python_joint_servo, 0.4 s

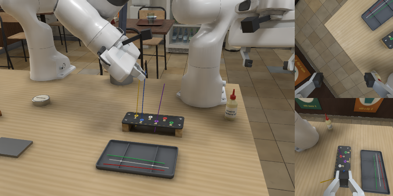R joints 66 24 -3 116 86 30 -117, 334 239 176, -19 69 -69, 96 26 0, 0. L joints -51 -40 18 172 42 36 83, 338 549 245, 36 0 -93, -47 -87 -18, 80. Camera 973 519 431, -84 -34 -42, -38 93 -1
right.servo_j([1.160, 0.424, -0.058, 2.016, 1.507, 0.521, -2.038])
right.gripper.move(0.000)
left.servo_j([-0.886, -0.699, 0.306, 3.004, 0.729, 0.633, 1.440])
left.gripper.move(0.080)

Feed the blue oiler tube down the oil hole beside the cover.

right.servo_j([1.148, 0.462, -0.046, 2.006, 1.552, 0.517, -2.093])
